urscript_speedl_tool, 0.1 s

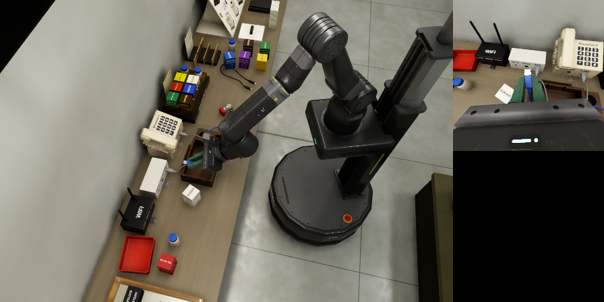R -119 1096 629, -77 64 5, 1 -6 100, 14. Base. Camera 1253, 0 85 53, 100 0 0

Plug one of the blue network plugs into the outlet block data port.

speedl(in_tool([-0.012, -0.063, 0.096, -0.33, -0.24, 0.55]), a=5)
rq_move(244)
set_base([0.000, 0.000, 0.00])
